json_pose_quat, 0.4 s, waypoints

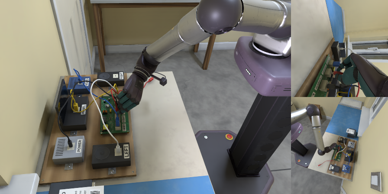R 600 125 74, 70 19 -69, -11 98 16, 0, tips 13 36 124, 16 57 126, 7 45 63, -10 43 56, -22 42 51. Base. Camera 545 690 656, -5 -74 -68, -100 4 3
{"arm": {"position": [0.600, 0.125, 0.074], "rotation": [0.383, -0.021, 0.918, 0.097], "gripper": 0.000, "thumb": [0.013, 0.036, 0.124], "index": [0.016, 0.057, 0.126], "middle": [0.007, 0.045, 0.063], "ring": [-0.010, 0.043, 0.056], "little": [-0.022, 0.042, 0.051]}, "base": [0.000, 0.000, 0.000]}

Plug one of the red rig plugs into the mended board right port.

{"arm": {"position": [0.599, 0.123, 0.062], "rotation": [0.381, -0.012, 0.917, 0.118], "thumb": [0.018, 0.065, 0.111], "index": [0.021, 0.028, 0.112], "ring": [-0.010, 0.043, 0.055], "little": [-0.021, 0.041, 0.051]}, "base": [0.000, 0.001, 0.001]}
